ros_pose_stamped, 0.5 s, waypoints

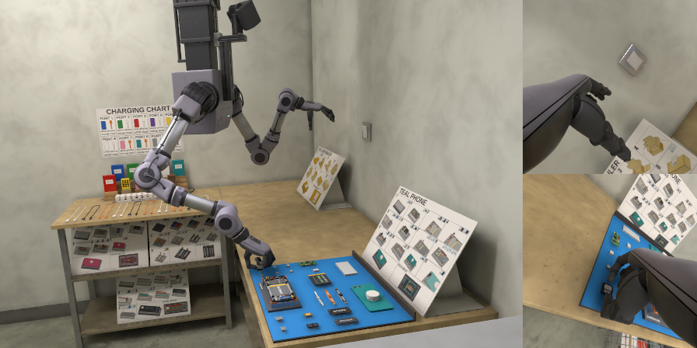R 285 -404 16, 0 0 -100, 98 18 0, 11, tips 15 28 108, 22 65 110, 5 44 74, -11 40 66, -27 38 59. L 480 345 444, 35 24 -91, -93 1 -35, 96, tips 15 12 123, 26 -105 124, 5 -106 125, -16 -106 122, -40 -102 103. Base. Camera 554 -1721 665, -18 96 -22, 98 17 -5
right_pose: {position: {x: 0.2847, y: -0.4036, z: 0.0163}, orientation: {x: -0.639, y: -0.769, z: -0.001, w: 0.001}}
right_gripper: {position: 0.0110}
right_thumb: {thumb_x: 0.0151, thumb_y: 0.0281, thumb_z: 0.1084}
right_index: {index_x: 0.0225, index_y: 0.0647, index_z: 0.1097}
right_middle: {middle_x: 0.0050, middle_y: 0.0435, middle_z: 0.0743}
right_ring: {ring_x: -0.0113, ring_y: 0.0399, ring_z: 0.0659}
right_little: {little_x: -0.0270, little_y: 0.0376, little_z: 0.0593}
left_pose: {position: {x: 0.4801, y: 0.3450, z: 0.4443}, orientation: {x: -0.701, y: 0.679, z: -0.042, w: 0.212}}
left_gripper: {position: 0.0960}
left_thumb: {thumb_x: 0.0150, thumb_y: 0.0120, thumb_z: 0.1231}
left_index: {index_x: 0.0259, index_y: -0.1055, index_z: 0.1244}
left_middle: {middle_x: 0.0050, middle_y: -0.1062, middle_z: 0.1253}
left_ring: {ring_x: -0.0161, ring_y: -0.1063, ring_z: 0.1217}
left_little: {little_x: -0.0397, little_y: -0.1020, little_z: 0.1032}
base: {forward: 0.0000, left: 0.0000, turn_left: 0.000}

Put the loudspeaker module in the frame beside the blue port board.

right_pose: {position: {x: 0.2845, y: -0.4035, z: 0.0164}, orientation: {x: -0.639, y: -0.769, z: 0.003, w: -0.001}}
right_gripper: {position: 0.0051}
right_thumb: {thumb_x: 0.0151, thumb_y: 0.0323, thumb_z: 0.1084}
right_index: {index_x: 0.0217, index_y: 0.0587, index_z: 0.1098}
right_middle: {middle_x: 0.0050, middle_y: 0.0435, middle_z: 0.0738}
right_ring: {ring_x: -0.0114, ring_y: 0.0399, ring_z: 0.0654}
right_little: {little_x: -0.0271, little_y: 0.0376, little_z: 0.0588}
left_pose: {position: {x: 0.4801, y: 0.3453, z: 0.4443}, orientation: {x: -0.700, y: 0.681, z: -0.043, w: 0.211}}
left_thumb: {thumb_x: 0.0150, thumb_y: 0.0119, thumb_z: 0.1231}
left_index: {index_x: 0.0259, index_y: -0.1054, index_z: 0.1244}
